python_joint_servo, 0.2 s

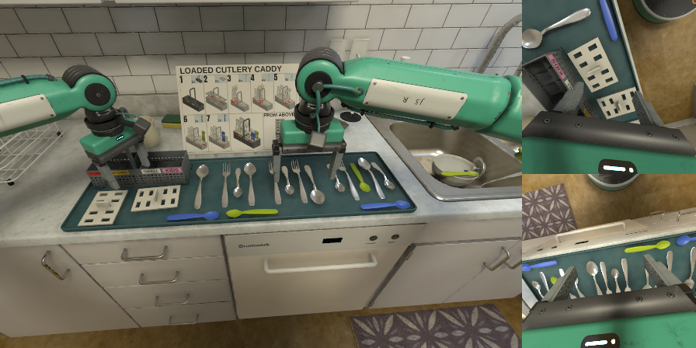R joints 101 36 -88 109 -79 95 -107, 526 -120 1100, 0 0 -100, -1 100 0, 110. L joints 105 51 -101 99 99 -89 106, 603 289 1058, 0 0 -100, -86 51 0, 82. Torso joints 647. Base. Head -3 41. Camera 140 -4 1446, 75 -4 -66, -6 -100 0
right.servo_j([1.769, 0.627, -1.537, 1.903, -1.373, 1.661, -1.865])
right.gripper.move(0.110)
left.servo_j([1.831, 0.883, -1.767, 1.723, 1.729, -1.546, 1.853])
left.gripper.move(0.082)
torso.move(0.647)
base.move(0.000, 0.000, 0.000)
head.move(-0.057, 0.719)

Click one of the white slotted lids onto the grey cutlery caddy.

left.servo_j([1.777, 0.835, -1.784, 1.678, 1.697, -1.492, 2.143])
left.gripper.move(0.063)
